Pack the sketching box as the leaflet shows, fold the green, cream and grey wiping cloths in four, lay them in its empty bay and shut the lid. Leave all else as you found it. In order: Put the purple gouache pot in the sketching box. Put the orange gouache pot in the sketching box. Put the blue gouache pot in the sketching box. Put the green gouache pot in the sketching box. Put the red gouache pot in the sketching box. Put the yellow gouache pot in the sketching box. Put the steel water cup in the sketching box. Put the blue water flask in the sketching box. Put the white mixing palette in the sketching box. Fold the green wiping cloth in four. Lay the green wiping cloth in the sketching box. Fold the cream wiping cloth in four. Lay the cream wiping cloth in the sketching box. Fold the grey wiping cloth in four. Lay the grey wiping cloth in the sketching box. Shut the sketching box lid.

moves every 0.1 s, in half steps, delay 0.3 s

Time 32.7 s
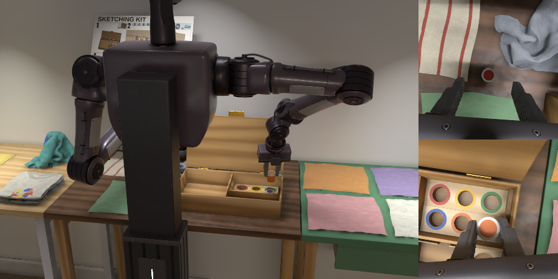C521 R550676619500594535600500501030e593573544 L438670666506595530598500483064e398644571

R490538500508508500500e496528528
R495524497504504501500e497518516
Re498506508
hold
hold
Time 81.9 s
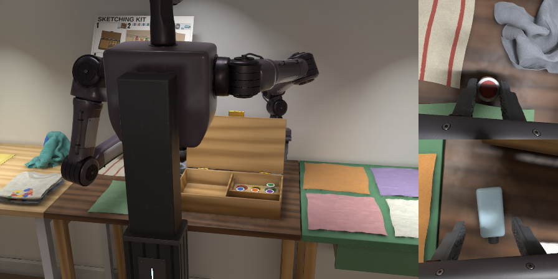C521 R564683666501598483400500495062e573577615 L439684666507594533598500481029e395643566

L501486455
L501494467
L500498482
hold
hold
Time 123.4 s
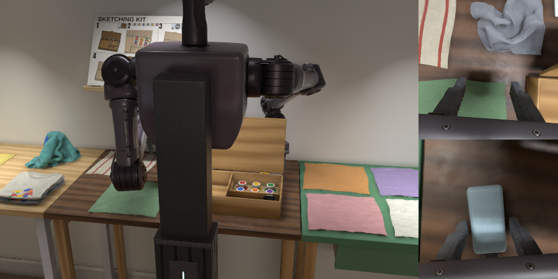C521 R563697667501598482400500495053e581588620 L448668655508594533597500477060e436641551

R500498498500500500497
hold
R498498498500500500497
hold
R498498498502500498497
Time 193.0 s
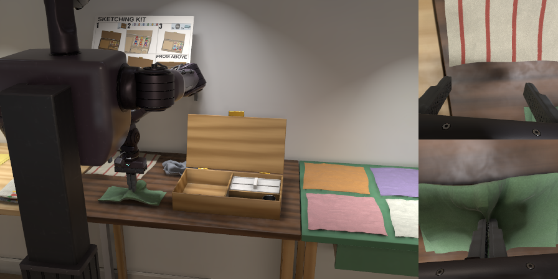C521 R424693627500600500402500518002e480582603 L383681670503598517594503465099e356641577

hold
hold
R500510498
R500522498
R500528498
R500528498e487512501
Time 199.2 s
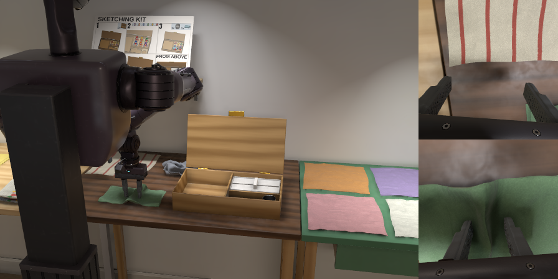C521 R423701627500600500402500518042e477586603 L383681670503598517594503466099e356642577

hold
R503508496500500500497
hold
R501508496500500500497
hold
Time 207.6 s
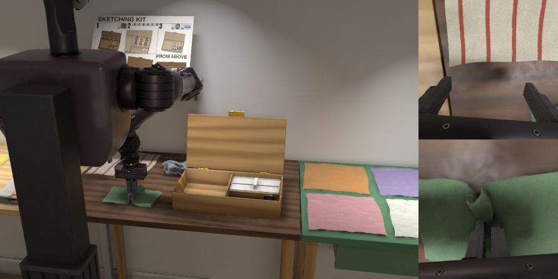C521 R423701627500600500402500518007e477586603 L383681670503598517594503465099e356642577

R500436498502504500500
R502432498502506500500
R504432499502506498500
R504432499504508499500
R506432499504510499500e517460497
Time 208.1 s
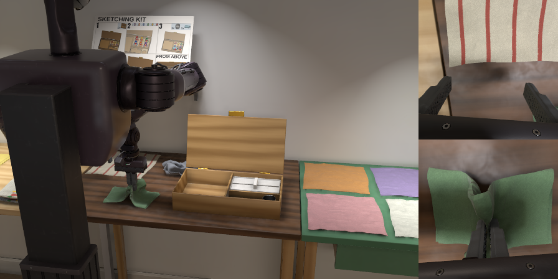C521 R424693627500600501402500519005e481581603 L383681670503598517594503465099e356642577

R511434498504516501500e520460494 Le503500505
R518436500504522501500
R524436501506524501500
R531442500506524499500
R537450500506526499500
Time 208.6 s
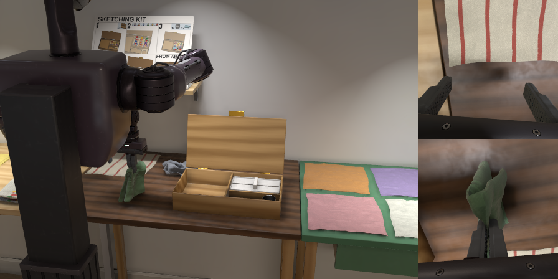C521 R425675627501600504404499527003e487570602 L383681670503598517594503466099e355642577

R541460500506530501500
R543472501507532504500
R543480501507532504500
R543486499505532503500
R545488499505534503500
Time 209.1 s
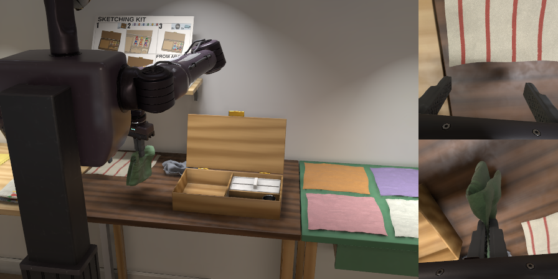C521 R434658628502599510415496552003e497563596 L383681670503598517594503465099e356642577

R547490500507534504500
R551490501507532504500
R551492499505532503500e538498467
R553494499505534503500e533500468
R553496501505534505500e536502463
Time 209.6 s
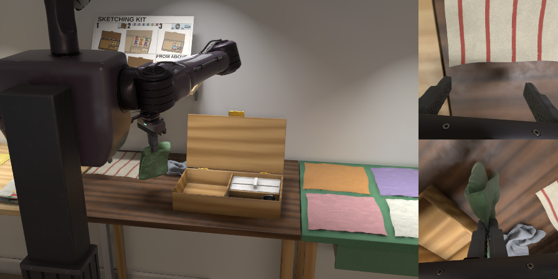C521 R447654629502599516435489575003e509562588 L383681670503598517594503465099e356642577

R555498501507532506500e537506459
R557500502507532506500e533508460
R559500500505532507500e534510456
R563500501507532508500e533510452
R565502501507534506500
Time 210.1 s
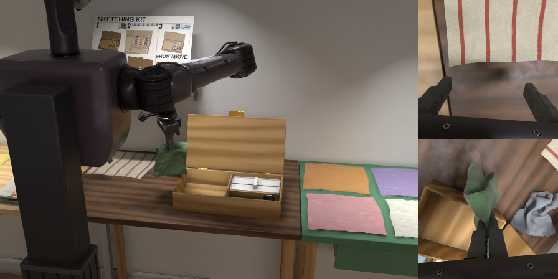C521 R462653629503598521462482591003e519563578 L384681670503598517594503465099e356642577

R561504503507532506500
R558504506505532507500
R552508513505530507500
R549514519507526506500
R544526526507520504500
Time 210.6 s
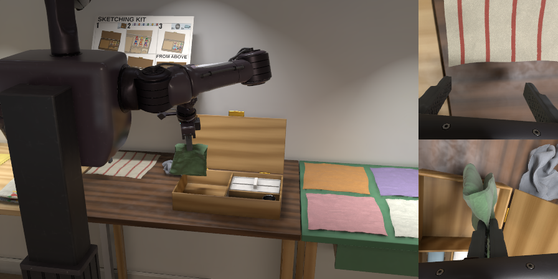C521 R480654630504597526493475597003e528566564 L384681670503598517594503465099e356642577

R537536530505514503500
R523542527504510501500
R510540521504508501500
R503532513e494506519
R501524506
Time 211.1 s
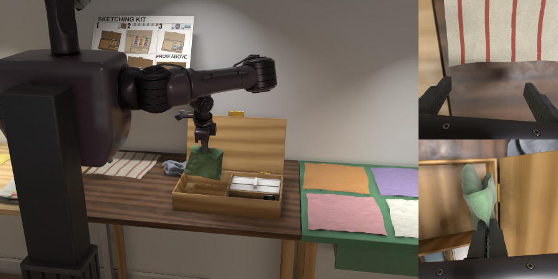C521 R493660636505596529516470594003e531569559 L384681670503598517594503466099e356642577

R498512502
hold
hold
hold
hold
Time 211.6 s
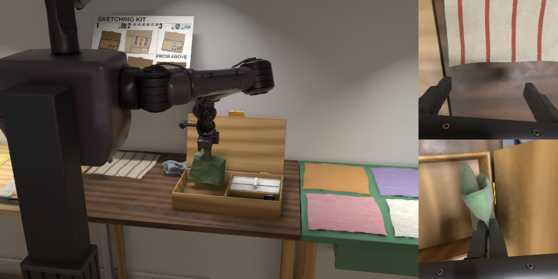C521 R495669640506595531519469593003e529572562 L384681670503598517594503466099e356642577

R496496497
R495496497
hold
hold
R498498500
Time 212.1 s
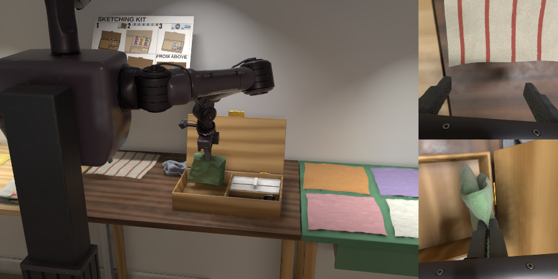C521 R495669640506595531519469593003e529572562 L384681670503598517594503465099e356642577

hold
hold
hold
R498508498
R499518496
R497526493
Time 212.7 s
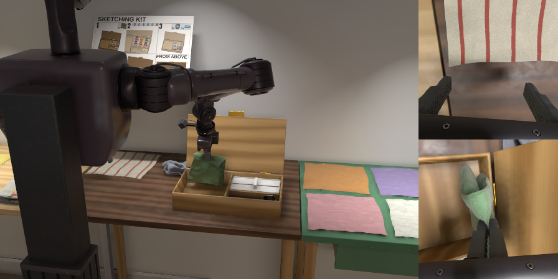C521 R495669640506595531519469593003e529572563 L384681670503598517594503465099e356642577

R496530491
R494530482502500500500
R493524476504500501500
R494522470504500499500
R494522468504500499500
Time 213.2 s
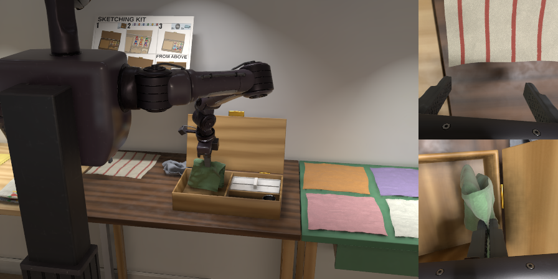C521 R495675639506595531519469593003e529574563 L384681670503598517594503465099e356642577

R492522470504500499500
R492522470504500499500
R490522469504500499500
R492522470506502499500
R494522470
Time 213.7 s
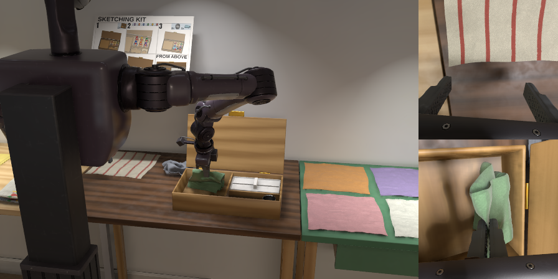C521 R493682631506594534518465592003e531577558 L384681670503598517594503465099e356642577

R494520468504500499500
R493520468504500499500
R492522470504500499500e501506494
R492522470504500499500e501506494
R492518470e502508490
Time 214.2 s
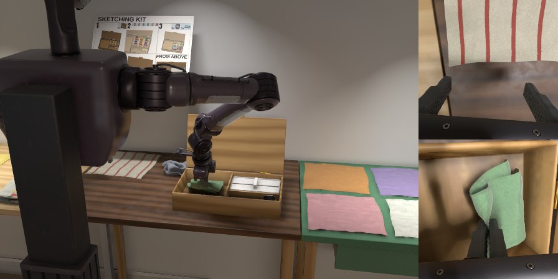C521 R492688624507592538519462591003e532580554 L384681670503598517594503466099e356642577

R494516470502500500500e502506490
R493514474504500501500e501510488
R494510478e501512486
R497506485502500498500e502510488
R497502493
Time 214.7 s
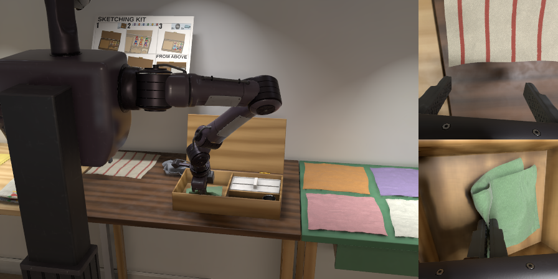C521 R490694615507591541518459589003e533581550 L384681670503598517594503465099e356642577

hold
hold
R498498498
R498498498500500500519
R497498495
R495498493
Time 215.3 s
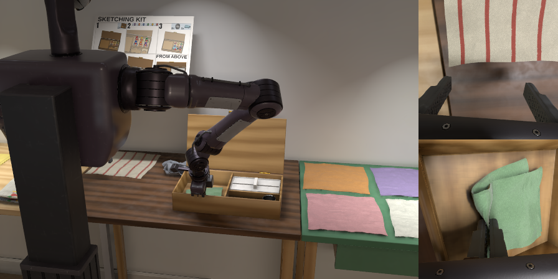C521 R490696613508591542518458589003e533583547 L384681670503598517594503465099e356642577

R496498489496500501500
R497498487489500502500
R497496487483500503500
R497494487479500504500
R495492487474500505500
R497484487474500505500
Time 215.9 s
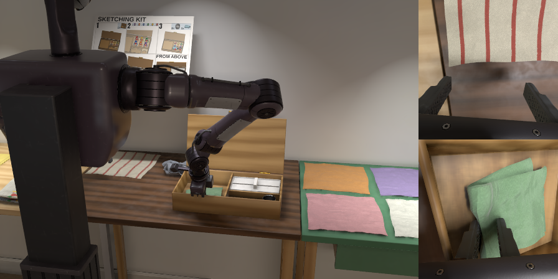C521 R489696611507592538518461590022e533583547 L384681670503598517594503465099e356642577

R497472487479500504500
R496458489483500503500
R491438492485500501500
R484426499487500501505
R463436509492500500500
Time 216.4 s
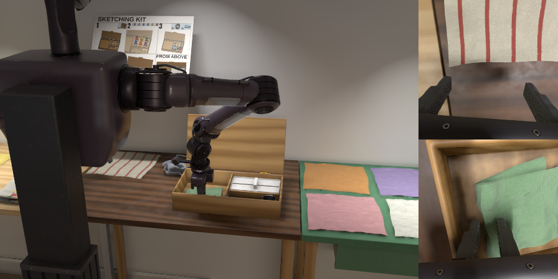C521 R489693608503598519519481596022e532581552 L384681670503598517594503466099e356642577

R441454518494498501510e479484561
R430468522
R428472524496498499514
R424482523
R423490525496500501500
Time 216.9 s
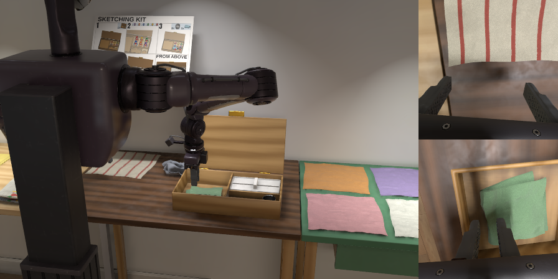C521 R483677608501600508520492598022e531576559 L384681670503598517594503466099e356642577

R424496523496500501500
R425500525496500501500
R423504527
R425506525498500502500e437508558
R434508523
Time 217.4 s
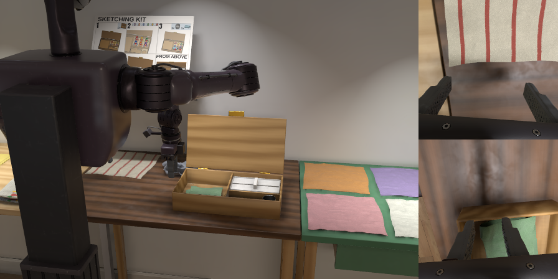C521 R463672615501600504519496598036e519577578 L384681670503598517594503465099e356642577

R445510519498500500500
R458510514498500500500
R469508510
R485504505500500502500
hold
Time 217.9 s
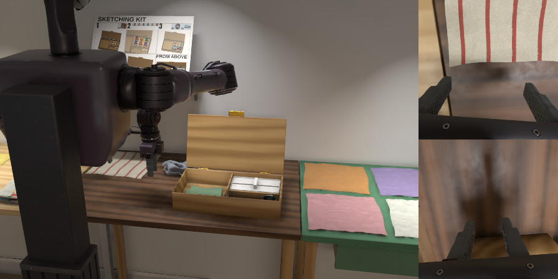C521 R442675623500600501519499598036e504580592 L383681670503598517594503466099e356642577

R500500498
hold
hold
hold
hold
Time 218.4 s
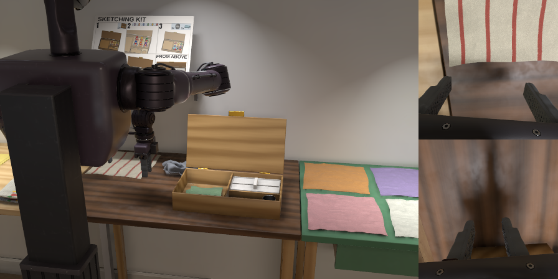C521 R438676625500600500519500598036e500581594 L383681670503598517594503465099e356642577

hold
R503500496
hold
R500498498
hold
L507504504
L521512517500496498500
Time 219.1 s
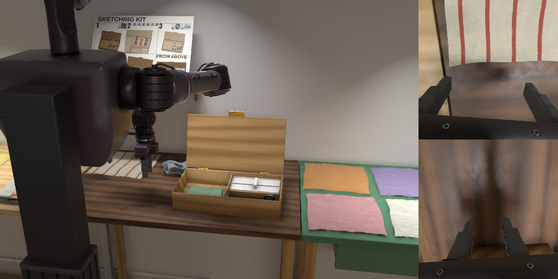C521 R439676625500600500519500598036e500581594 L383681670503598517594503465099e356642577

L535524528503490496496
L544538536503486495500
L546550532503488496493
L540552525503490496500
L526546514
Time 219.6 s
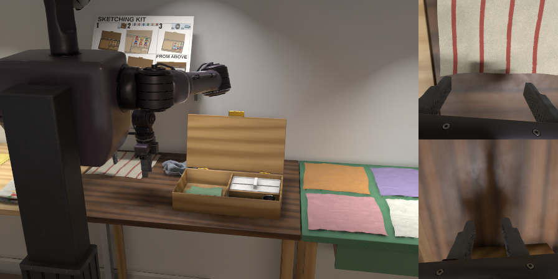C521 R439676625500600500519500598036e500581594 L389686675504598518595502470098e360640579

L515536505502498498500
L508526502
L502514500
L498508500
L498504498
